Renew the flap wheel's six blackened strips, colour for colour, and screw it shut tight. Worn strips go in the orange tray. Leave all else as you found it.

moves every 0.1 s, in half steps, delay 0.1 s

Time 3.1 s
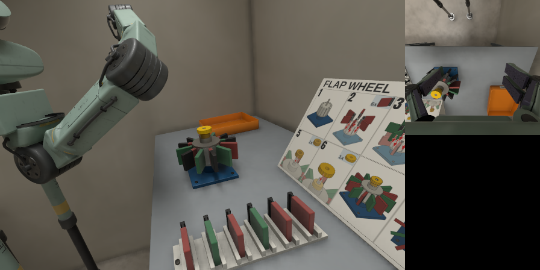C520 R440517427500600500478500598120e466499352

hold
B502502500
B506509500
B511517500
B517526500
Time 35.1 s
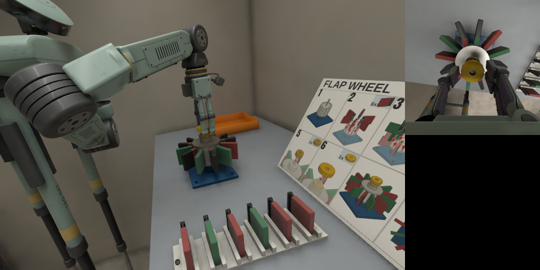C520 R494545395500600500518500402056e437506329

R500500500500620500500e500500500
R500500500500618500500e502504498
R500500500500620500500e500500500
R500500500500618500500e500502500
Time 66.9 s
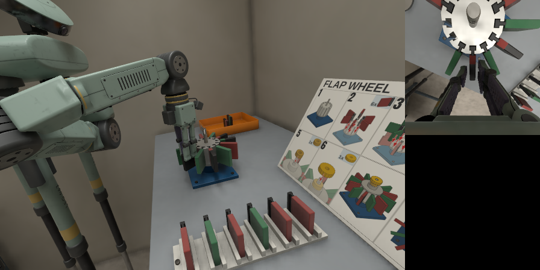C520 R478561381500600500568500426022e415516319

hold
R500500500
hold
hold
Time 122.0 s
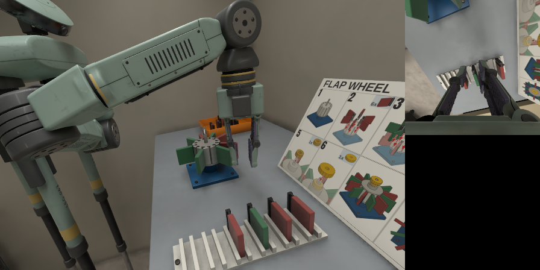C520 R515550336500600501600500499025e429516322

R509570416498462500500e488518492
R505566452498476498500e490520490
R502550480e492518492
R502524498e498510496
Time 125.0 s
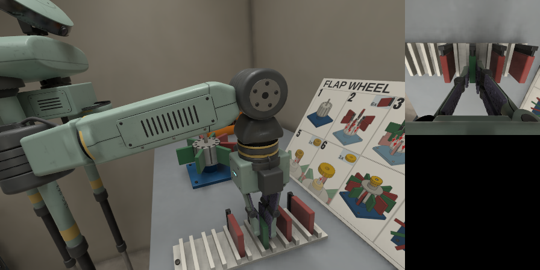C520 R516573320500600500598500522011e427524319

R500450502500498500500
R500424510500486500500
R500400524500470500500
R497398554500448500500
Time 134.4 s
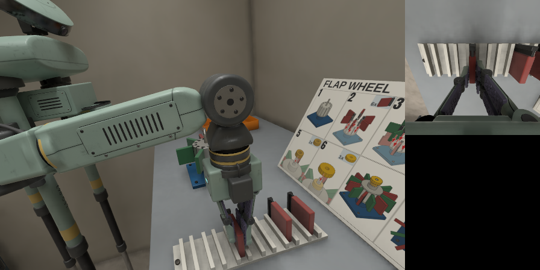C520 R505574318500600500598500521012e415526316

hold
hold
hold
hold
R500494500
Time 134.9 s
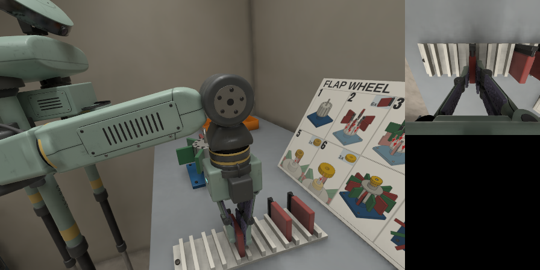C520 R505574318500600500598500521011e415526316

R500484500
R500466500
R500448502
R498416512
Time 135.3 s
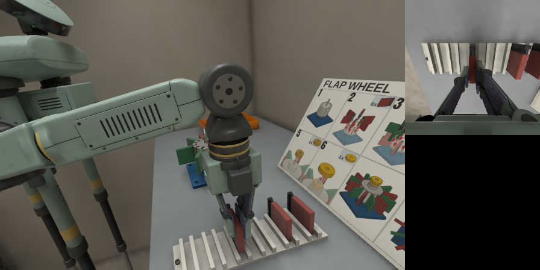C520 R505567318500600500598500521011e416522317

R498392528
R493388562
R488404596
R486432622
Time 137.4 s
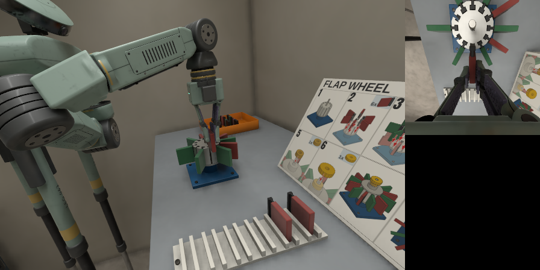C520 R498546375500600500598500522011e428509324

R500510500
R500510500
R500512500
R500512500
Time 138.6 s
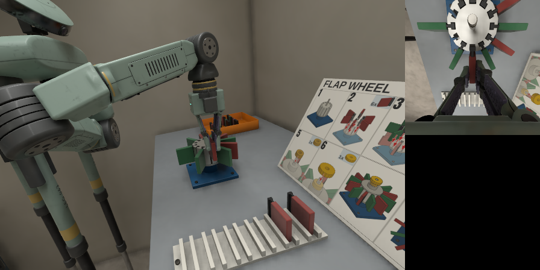C520 R498554375500600500598500522011e428513323

R500510500
R500512500
R500512500
R500510500
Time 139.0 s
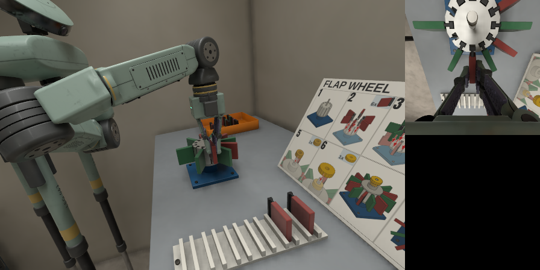C520 R498556375500600499598500522011e428514322

R500510500
R500512500
R500512500
R500512500
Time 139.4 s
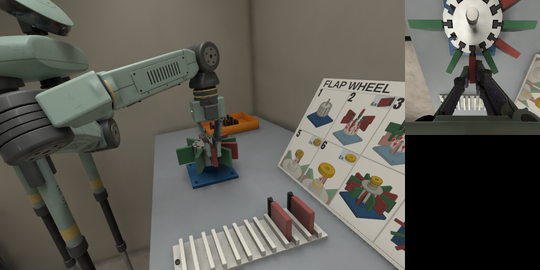C520 R498558375500600500598500522011e428515322

R500510500
R500512500
R500512500
R500510500
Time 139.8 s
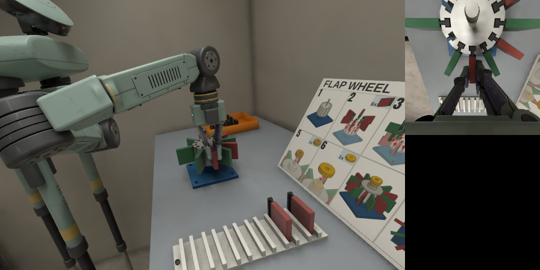C520 R498561375500600500598500522011e428516322

R500508500500498498511
hold
R500502500500500500500
R500500500
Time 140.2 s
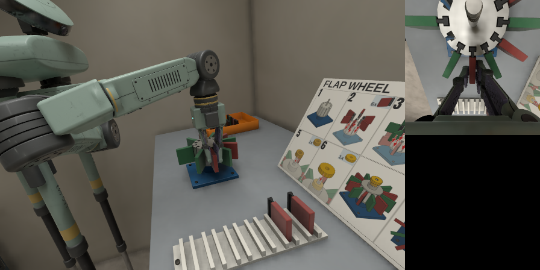C520 R498562375500600500597500523021e427517321

hold
hold
R500490500
R500480500
R500462500
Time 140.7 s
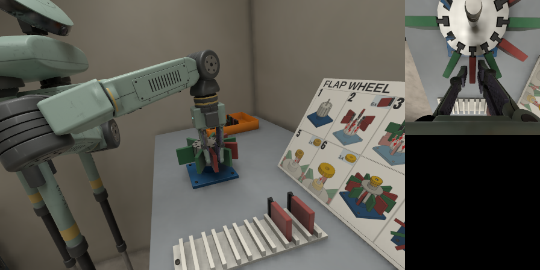C520 R498561375500600500597500522022e427516322

R502450496500500500503
R512444476
R527452452
R547468419
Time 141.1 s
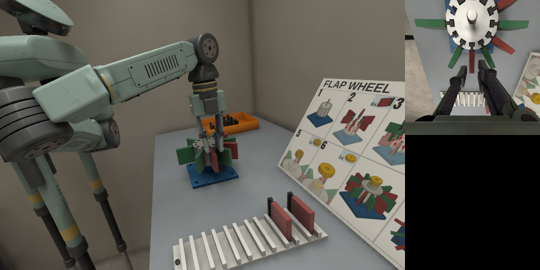C520 R500551372500600500597500522025e428512323

R564484391
R572498377
R572508375
R570520377
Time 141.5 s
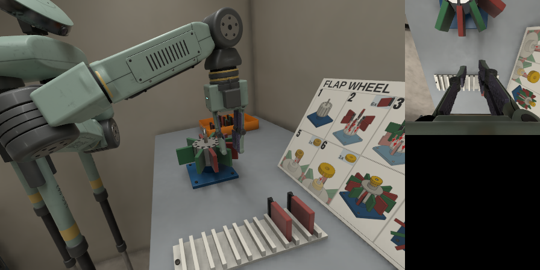C520 R513548350500600501597500522025e432515323

R570532379
R560556397
R545574423
R527570454
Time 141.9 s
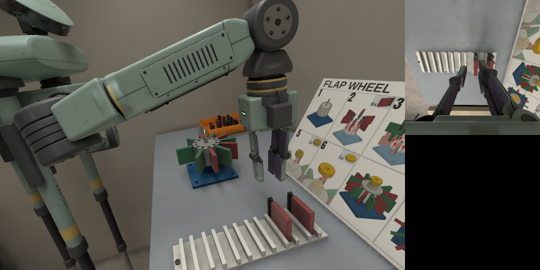C520 R526556327499600501598500522025e440521325

R512550482
R504526496
hold
R500500500
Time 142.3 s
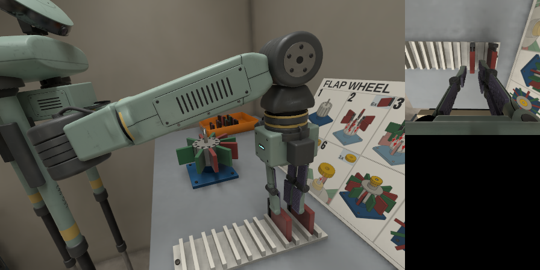C520 R528565323500600500597500522025e440524324

hold
R500504500
R500518500500502500500
R498534500
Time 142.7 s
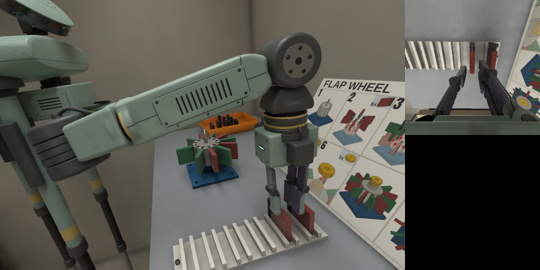C520 R528566323500600500598500522025e440525324

R498542500
R498542500
R500526500
hold
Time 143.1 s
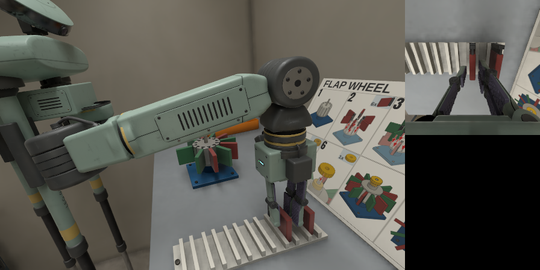C520 R528574323500600500598500521025e439529322

R500500500
R500500500500500500475
hold
hold
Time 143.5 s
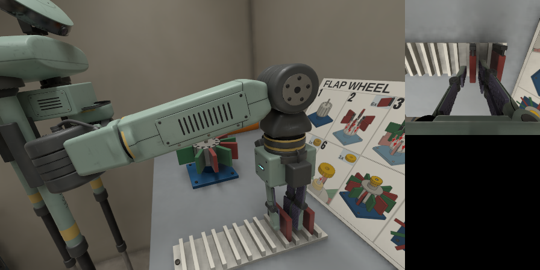C520 R528574323500600500598500521022e439529322

hold
hold
hold
hold
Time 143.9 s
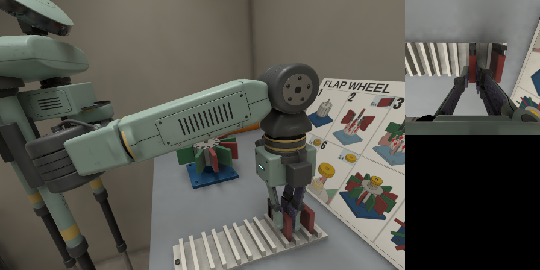C520 R528574323500600500598500521011e439529322

hold
hold
hold
R500494500
R500484500
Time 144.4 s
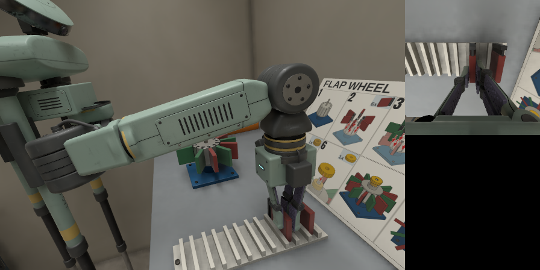C520 R528574323500600500598500521011e439529322

R500466500
R498450502500502500500
R494422508500510500500
R486402518500522500500
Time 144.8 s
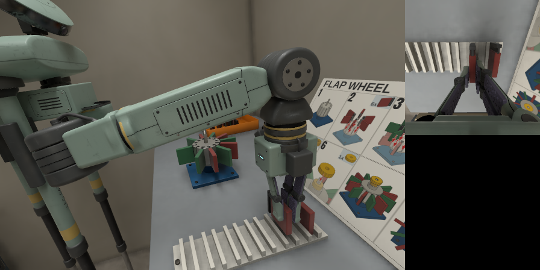C520 R528566323500600500598500520011e440523324

R467394539500534500500
R449408561500544500500
R433430579502550500500
R422454593502550502500e440454497
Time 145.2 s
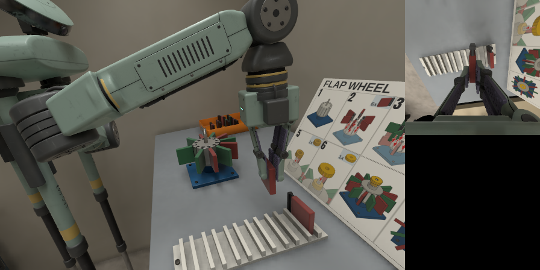C520 R520546332501600499600499494011e433512325

R416474601502548502500e438464495
R414484603502546502500e446482493
R414490603504546502500e456494491
R414492601504544502500e468502491
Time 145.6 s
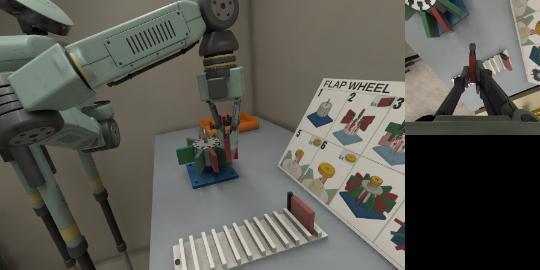C520 R503540353501600499592498461011e421507323

R414494603502546502500e476502494
R416500599502546502500e484504496
R427512589502540502500e486498498
R441524573504530502500
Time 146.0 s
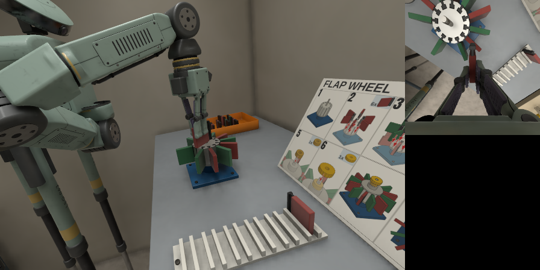C520 R486539374501600499575498434011e417507323

R463530545504516502500
R482530522502506502500
R494520508
hold
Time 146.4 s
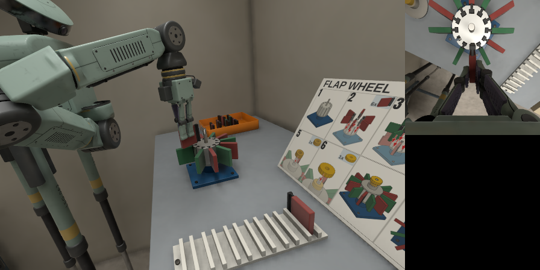C520 R479545382500600499568500426011e415507322

R500502500
hold
hold
hold
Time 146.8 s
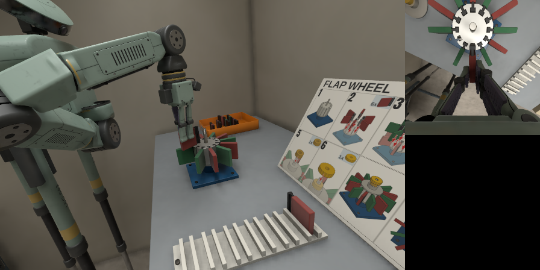C520 R479545382500600500568500426011e415507322

R498500498
R496502496
R494504494500502500500
R496508496
R498510498
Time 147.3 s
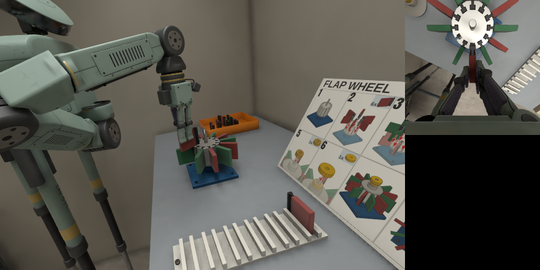C520 R478546381500600500567500426011e414508322

R500510500
R500510500
R500510500
R500510500
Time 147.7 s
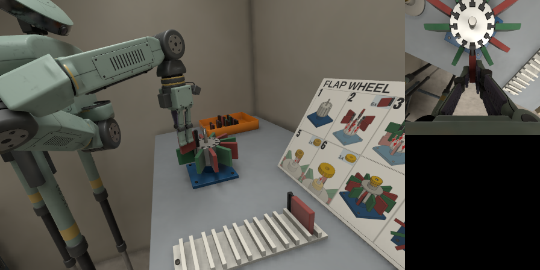C520 R478548381500600500567500426011e414509321

R500512500
R500512500
R500512500
R500510500
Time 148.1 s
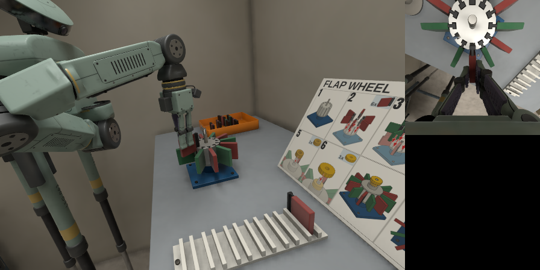C520 R478551381500600500567500426011e414510321

R500510500
R500512500
R500512500
R500510500
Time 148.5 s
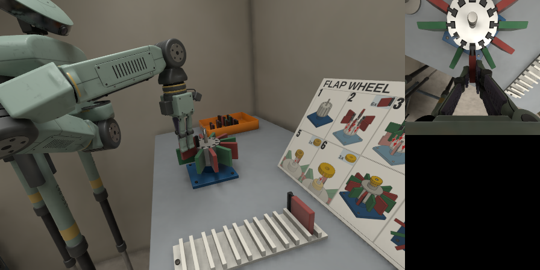C520 R478553381500600500567500426011e414511320

R500510500
R500512500
R500512500
R500512500
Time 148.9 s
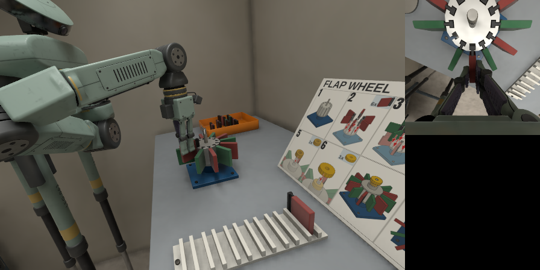C520 R478556381500600500567500426011e414512320

R500510500
R500510500
R500512500
R500512500
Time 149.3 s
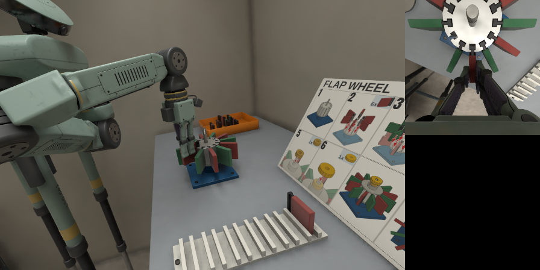C520 R478558381500600500567500426011e414513320

R500512500
R500510500
R500510500
R500510500
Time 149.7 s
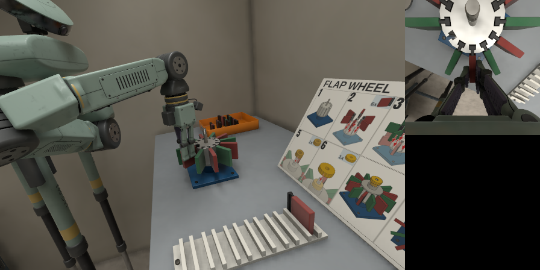C520 R478560381500600500567500426011e414514319

R500512500
R500510500500500500511
R500506500
hold
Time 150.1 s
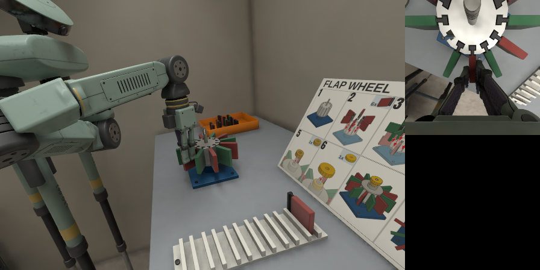C520 R478562381500600500567500426015e414515319

hold
hold
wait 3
R500492500
R500480500
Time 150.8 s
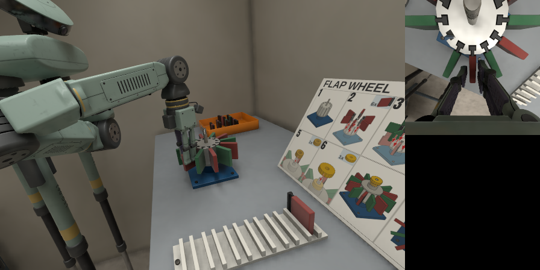C520 R478562381500600500567500426022e414514319

R500462500
R502450498500498500503
R518446484500494500500
R539452467500488500500
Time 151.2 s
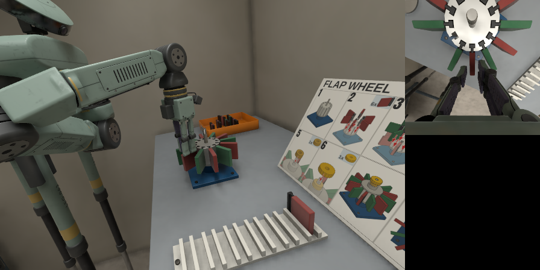C520 R479552380500600500568500427025e415511320

R565466443500474500500
R585480425500460500500e538516501
R597494412500452500500e536502507
R599502410498452500500e542502509
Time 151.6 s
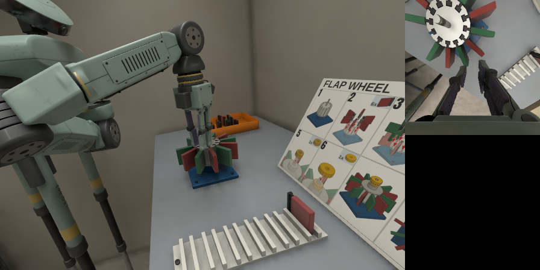C520 R495547366499600501584501446025e422513321

R604504406498452498500e554514509
R606508406498452498500e558506515
R602510408498454498500e558492523
R601508410498452498500e566500527
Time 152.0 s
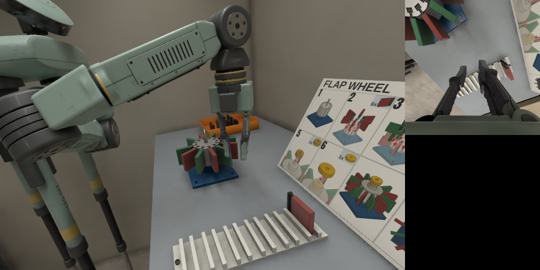C520 R517548346499600501597501477025e433514324

R601520410498448498500
R597536414498448498500
R577556431496456496500
R557568449496464496500
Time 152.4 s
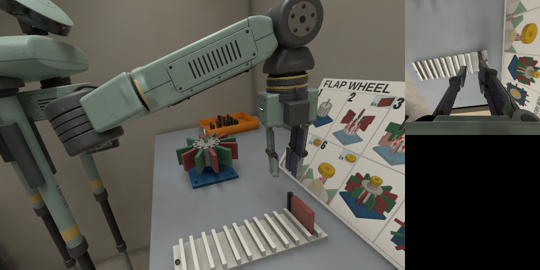C520 R536555329499600501599501512025e449519330

R530562470496478498500
R514546486498490498500
R504524496
R502508500
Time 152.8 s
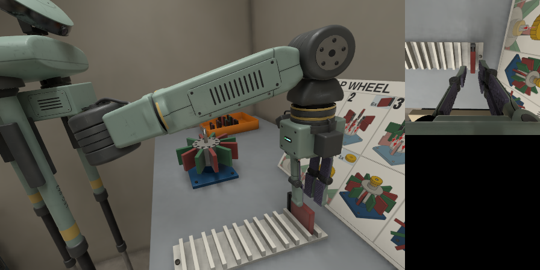C520 R540565325499600501598500522025e452524331

hold
hold
R500516500
R500534500500502500500
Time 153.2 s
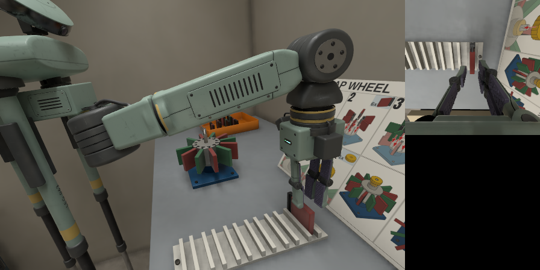C520 R540566326500600500598500522025e452524330

R500544500
R500540500
R498526500
hold
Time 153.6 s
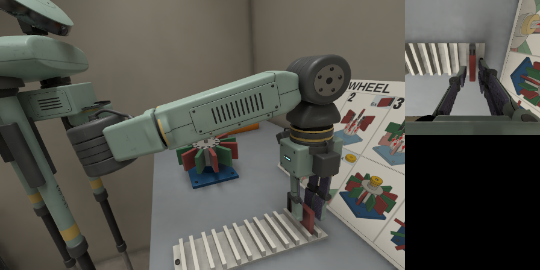C520 R540574326500600500598500521025e451528329

hold
R502498500500500500475
hold
hold
hold
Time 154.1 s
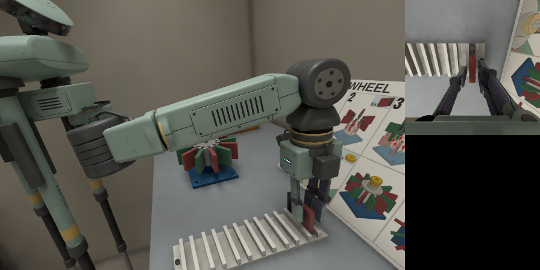C520 R540574326500600500598500521018e451528329

hold
hold
hold
hold
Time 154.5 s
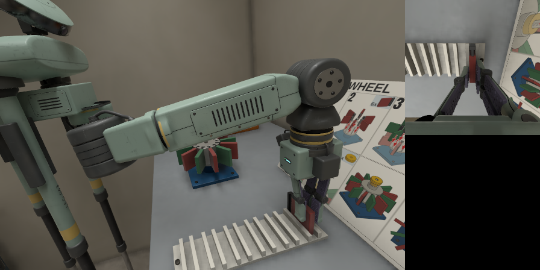C520 R540574326500600500598500521011e451528329

hold
hold
R500492500
R500484500
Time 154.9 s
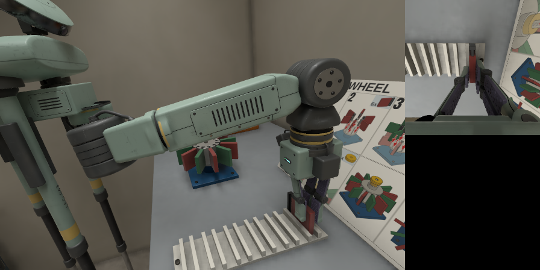C520 R540574326500600500598500521011e451528329

R500466500
R498450502500502500500
R494420508500516500500
R486398516500532500500
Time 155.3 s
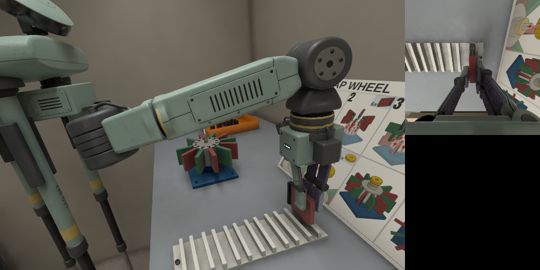C520 R539563326500600500599500517011e452523331

R467388535500556500500
R449398557500576500500
R433422579500588500500
R420446593502590500500
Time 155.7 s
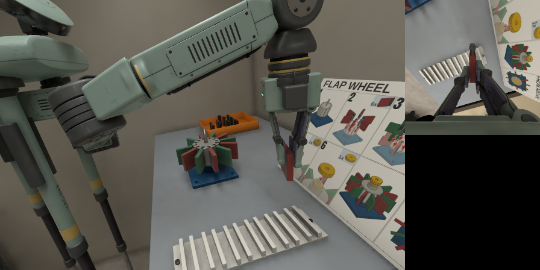C520 R530542337501600499595499468011e444510331

R412470599502584502500e438474481
R410480603504580502500e448488481
R410486607504576502500e458498483
R408488607504576502500e468502487
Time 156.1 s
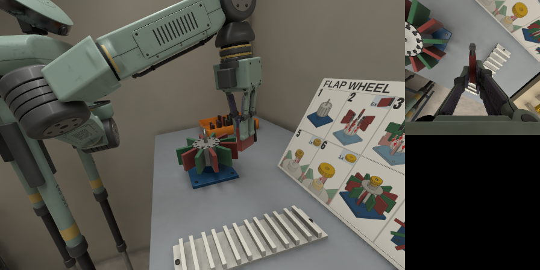C520 R512537358501600499561498421011e432506327

R408488605502574502500e478504492
R408488607502576502500e488504494
R408488607502578502500e496498500
R410488605504576502500e508498504
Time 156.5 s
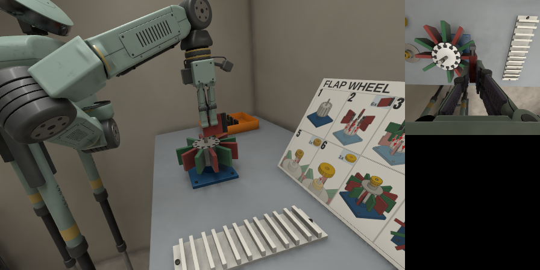C520 R493534380501600499511498401011e429506326

R416490599504568502500e516500506
R423494589502556502500e528502508
R441502569502534502500e522498508
R459512547502516502500e510496506
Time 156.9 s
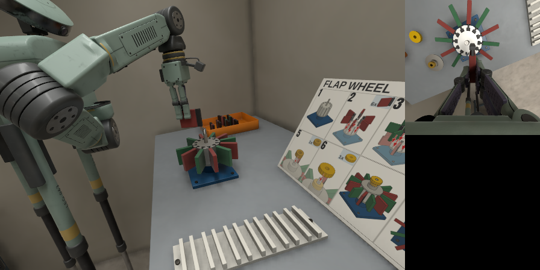C520 R477533398501600499472499404011e432505328

R478524526e502502500
R494534510e498510494
R500542502e488506492
R500544500e486506492
